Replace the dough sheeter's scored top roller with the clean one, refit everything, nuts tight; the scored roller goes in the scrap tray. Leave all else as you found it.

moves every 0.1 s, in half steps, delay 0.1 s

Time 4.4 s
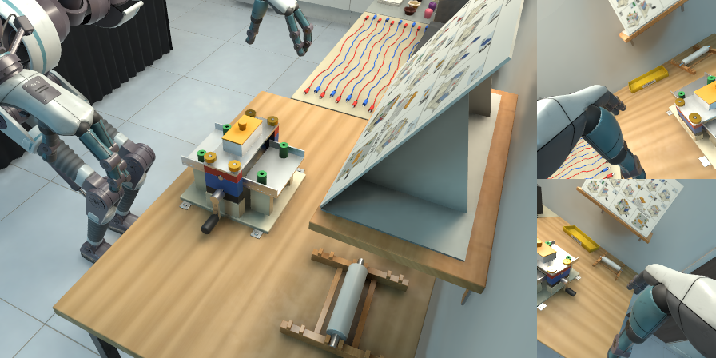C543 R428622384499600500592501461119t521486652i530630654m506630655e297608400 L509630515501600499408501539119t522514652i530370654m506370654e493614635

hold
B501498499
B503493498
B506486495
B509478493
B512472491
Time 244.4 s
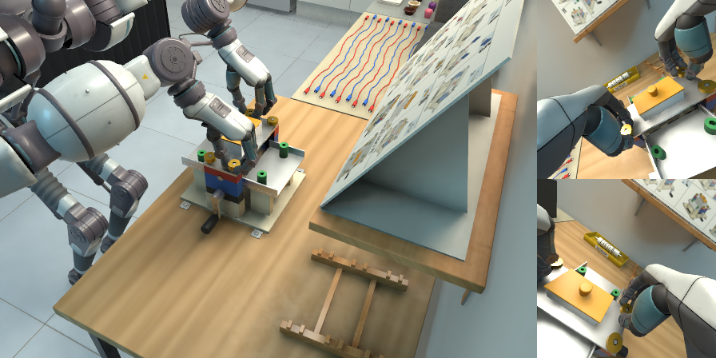C543 R484659430500600502588501453015t522542652i534577655m508577653e373622363 L492657478500600501413500549016t521459653i534421655m509422654e488592603

R500498500498594501500t499499500i500500499m501501500 L499500498497578502500t500501500i500500499m500500499
R500498500497554502500i500501500m500501500e555478531 L499500498497544502500t500501500i500499500m500499500
R497498499497504502500t500500499m500501500e505478504 L496500498497502502500t501501500
R495496496498448501500i500501500m500501500e452488477 L495498496498456501500t500501500i500499500m500498500e512506477
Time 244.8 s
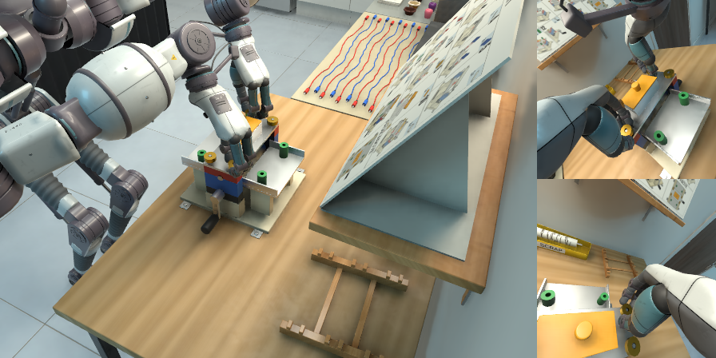C543 R485659430500600501554500416020t521539652i535579655m509579653e389618371 L492657479500600501441500581020t520461653i534420655m509421653e486599615

R495498496498410501500t500499500i500502500m500502500 L496498498500426500500t500503500i499497500m500496500
R497500495500394500500t500499500i500501499m500502500e405522456 L498498497502414499500t500503500
R498502497500394500500t500499500 L498498497502414499500
R499498498502400499500 L499500498502412499500t501502500e514458401
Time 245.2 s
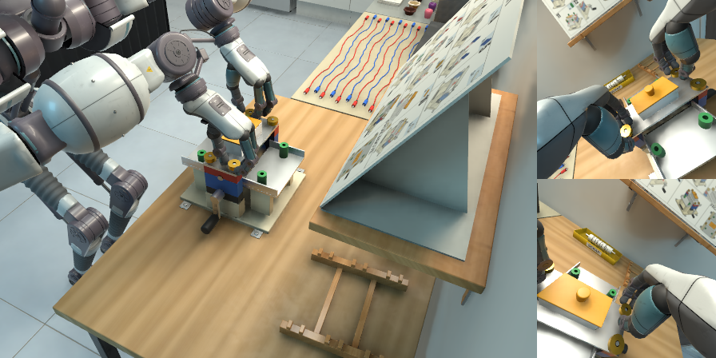C543 R484659429499600499591501459023t522538652i535581654m509582653e376618365 L491657478499600499410499544026t520464653i533417655m509417653e488598607

R500500500502406499500i499499500m500499500 L502500499503406498500
R501500497502410499500t500499501i499501500m501499501 L502498499503402498500t501497500i500506499m500498501e510464381
R500504496503410501500t500501501m501502501 L501500497503398498500i500505499m500500501e506470383
R501502497504420500500 L502500499505406497500t502482495i499511497m500507498e493450396
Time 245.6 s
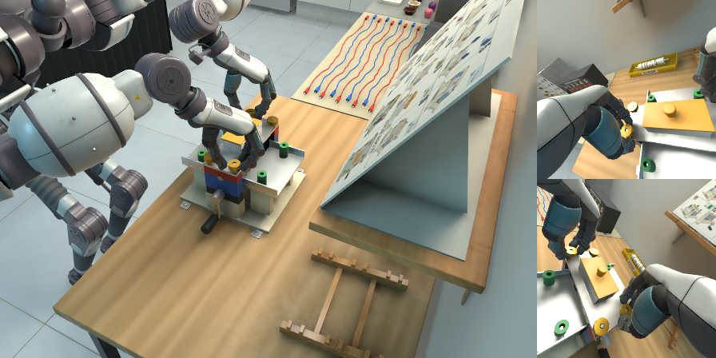C543 R484659429499600498597501523024t521537653i534582654m509582654e366623360 L492657478499600498402498481026t521463653i534419655m509415654e491591587

R500500500503452498500t500503499i499498500m500498499 L500500500505442497500t504467487i498518494m499516494
R499500503502492499500t502518495i498490498m499489497 L499498503503490498500t506458479i497523491m499520491e492476482
R499498505500538500500t504533486i498482494m499482493 L499498505502544499500
R500498504500570500500t506541480i497476492m498479491 L501498506500584500500t507462482m500516493
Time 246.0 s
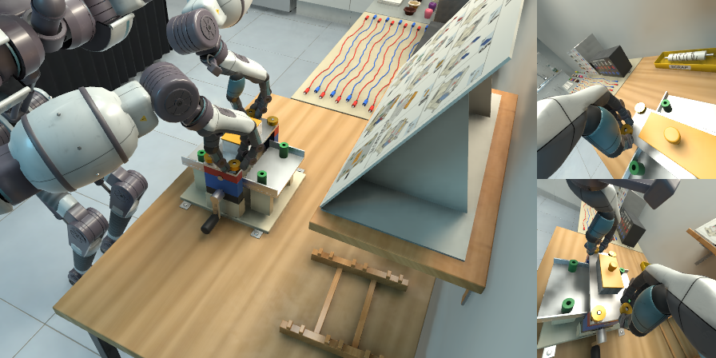C543 R484659429500600500589501546018t521542652i533581654m509579653e365626360 L491658477499600500411499454014t521457651i535422654m508421652e490585574

R500498504502584499500t505536483i497479493m499482492 L501498506498598501500t507460480i495524491m500517493
R500498504502588499500t506539480i496478492m499481491 L503498505498598501500t507462481i495523491m500516493
R502498503500592500500 L502498503498594501500t507465484i495521492m499515494
R502498503498598501500t504537482i497480493m500483492 L501498502498590501500t507468486i495519493m499513495e487542605
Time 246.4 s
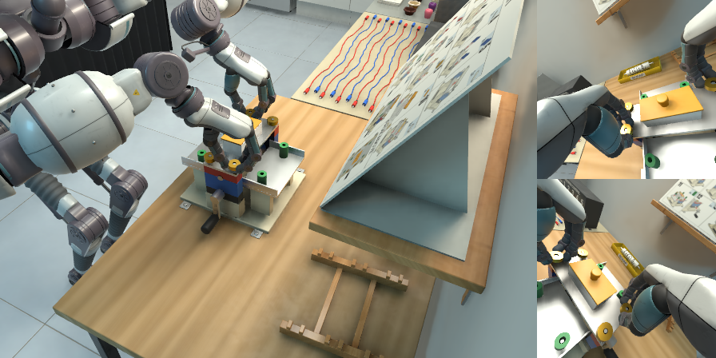C543 R484659429499600501599501489014t523544651i534580654m508578653e366623361 L491657478500600501402500518014t520456651i535423654m509421652e490590592

R504498502498602501500t501524490i498487496m500489495 L501500502497586502500t504480493i497512496m500508497
R503498501498606501500t500506498i499497499m500497499 L503500501497588502500t501495498i500503499m501502499e482540584
R503498501498602501500t499500500i499500500m500501500e594476547 L502500499497584502500t500500499i501500500m501500500
R502498499497564499500t499500500i500501500 L499500498497552502500t501500500m501499500
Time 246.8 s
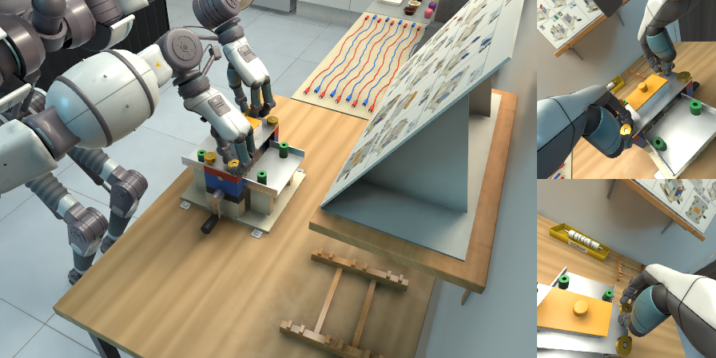C543 R484659430500600502568501427017t523542652i534580654m508578653e381619367 L492657479500600501430500571016t519458652i535422654m508421653e487598610

R501498497496516500500m500501500e515478510 L499498498498510501500i500499500
R497498495498458501500t501500500i500501500m500501500 L496498498500464500500t500499500i500499500m500499500
R497498495498416501500t501500499i500502500m500502500e422502462 L495498496500430500500t500501500i500497500m500497500
R497500495500396500500 L498498497500416500500t500501499
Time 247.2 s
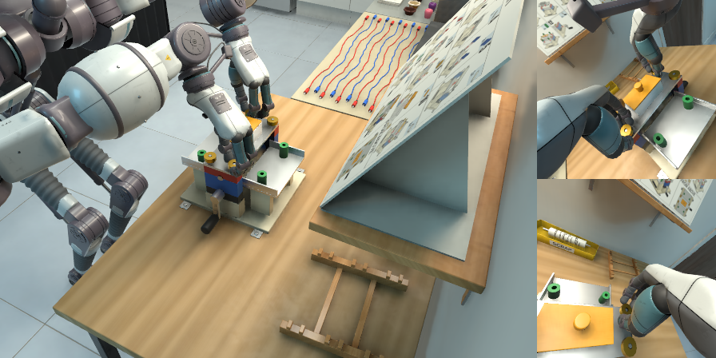C543 R484659430500600500568500427021t523540652i534582654m508580653e386615369 L492657479500600500429500571019t520460652i536421654m509418653e486600614

R498500497500394500500 L500498496502414499500m500498499e515454418
R499502498502398499500t500501499i500499500 L502500499502412496500
R501500497502404499500e441526479 L502500499502406496500e512456389
R500500496502410499500t498496502m501500501 L502500499503402498500t502503502i498502500m500498502
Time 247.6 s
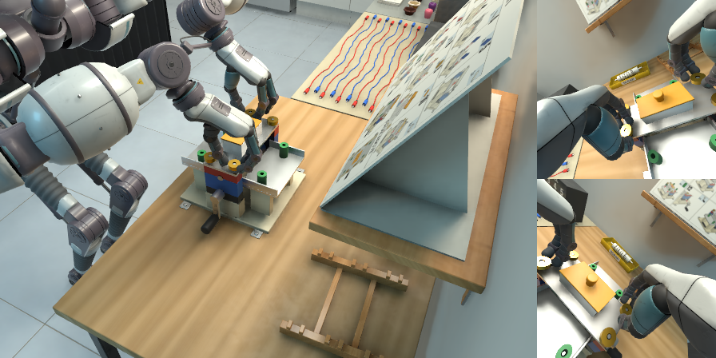C543 R484659430499600499600501490022t523540651i534582654m508581653e370620362 L491657478499600499402499518023t520461651i536418654m509416652e489592599

R501498497502412499500t498498502i500496500m501502501 L501498497503398498500t502501502i498505500m500502502e507468385
R502502499503416498500 L501500497503402498500i498500500m500506502
R502502499503446498500t499499500i499501500m501500500 L502498499505434497500t500501501i499501500m500502501
R500502500503484501500t501514496i498494498m500492497 L500498500503480498500t502487496i498508498m500504498
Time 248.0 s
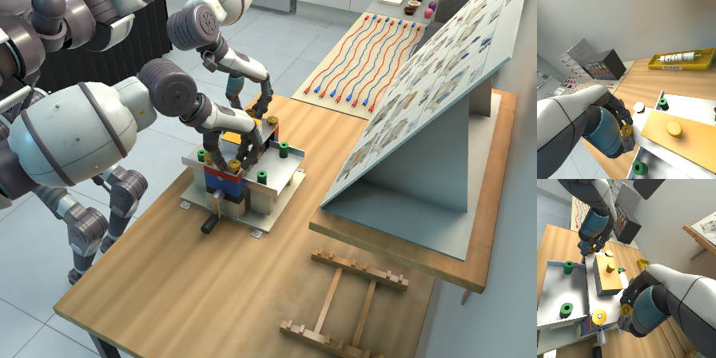C543 R484659429500600499588500547024t522538653i534580654m509583654e365625360 L492657478499600499412498453022t521462653i534419655m509419655e491587578

R499498503501528502500t504531488i497485495m499483494e493484500 L499498503502534499500t504469488i498517495m499511494e497498527
R498498504500562500500t505538483i497480493m499481492 L499500505500574500500t506455478i497526490m499521490
R498498504499582498500t504530488i498483495m499487495e508510502 L499498505500596500500e494516601
R499498503500592500500t504533486i498481494m499484494 L500498504498602501500t506459480m500517493
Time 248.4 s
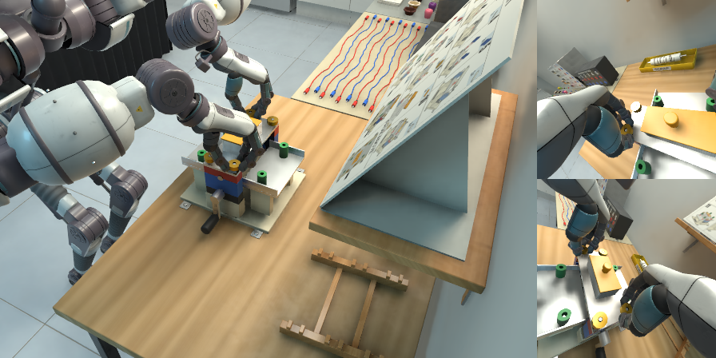C543 R484659429499600500595501531016t522543651i533580654m509578653e364623360 L491658478499600500404499472014t521457652i535422654m508422652e491588580

R501498502502596499500t504538482i497478492m499481492 L501498502498600501500t506462481i494523491m500515493e487532616
R502498503500600500500t505539481i496478492m499481491 L501498502497594502500t506465484i494520492m500514494
R501498502498604501500t503528488i497486495m500488494 L500500500497588502500t505476491i496513496m500509497e484540595
R503498501498608501500t501508498i499496499m500497499 L502500499497588502500t502493498i499504499m500503499
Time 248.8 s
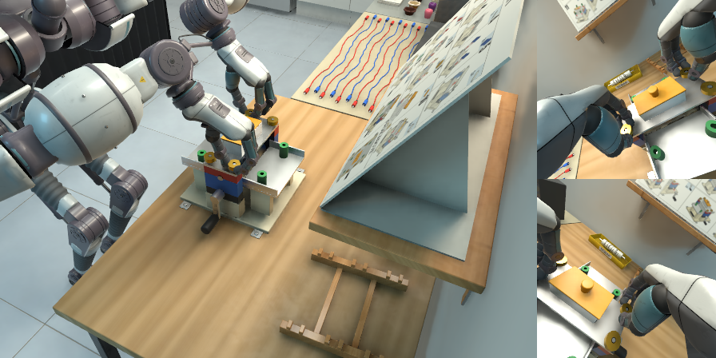C543 R484659430500600502591501458014t522543652i534578654m507577653e372624363 L492657478500600501411499546013t519456652i536424654m509422653e489594602

R502498499498604501500t500499500i501501500m501501500 L500500500497584502500t501500500i501500500m500501500
R502498499498568501500m500501500e568482537 L499500498497554502500t501500500m500500499e490526543
R499500498497520502500t500500499i500501500m500501500e522476515 L498500497498516501500t501500500i500499500
R495498496497462502500i500501500m500501500 L495498496500468500500m500499500
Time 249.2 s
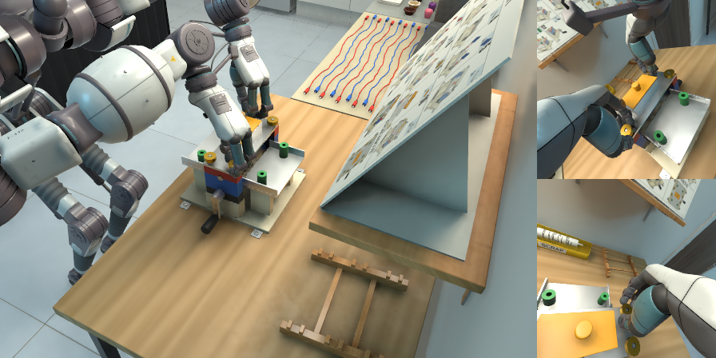C543 R485659430501600502554501416019t522540652i535580654m508579653e389621370 L492657479500600500440500580017t520459652i537423654m508421653e486601615

R495498496498418501500t501500499i500503500m500502500e425502463 L495498496500432500500t500501499i500496499m500497500
R497498495500396500500i500503500m500502500 L498498497500416500500t500502499i500497500m500497500
R498498497500394500500i500501500 L501500497501414497500m500498500e515458418
R501500497500398500500i500499500 L502500499502410496500
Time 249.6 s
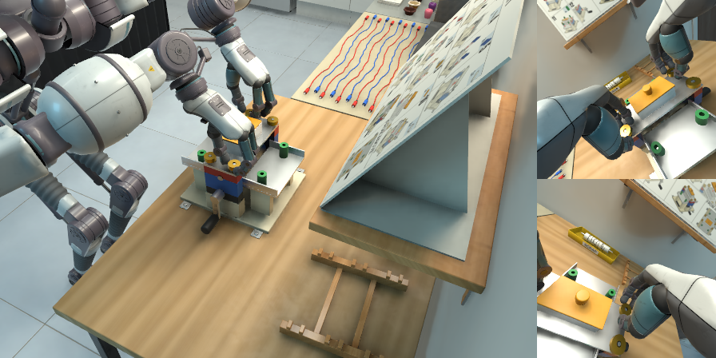C543 R484659430499600500585501447023t523539652i535583654m508581654e378620365 L491657478499600500416499555022t519461652i537420654m509417653e488597608

R501500497502402499500i500498500m500499500e439526478 L502500499503404498500e512450389
R500500496503406498500t499497502i499499501m501500501 L502500499503400498500t502502502i497502501m500499502
R500500496503410498500t499499502i499496501 L502498499503396498500t502500502i497505500m500503501e507468380
R499502498502416499500i499495500m501502500 L502500499505398497500i497502500
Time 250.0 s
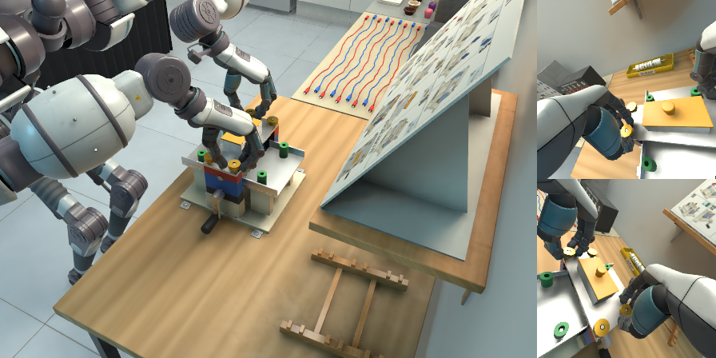C543 R484659429499600499598501520024t522537653i534582655m509582654e366625361 L491657478499600499401498485025t520463652i536419655m509416654e490589589

R501502502502442499500t500504499i499496499m500497499 L502498499505430497500t501497500m500505500
R501502502t502522493i498487496m499488496 Lm501504500
R498500501503494501500t504537483i497479492m499481492 Lt500498499i500503499m501500500
R498498501t505541480i497477491m499482492 L498498504501498497500t502484495i499510497m500506497
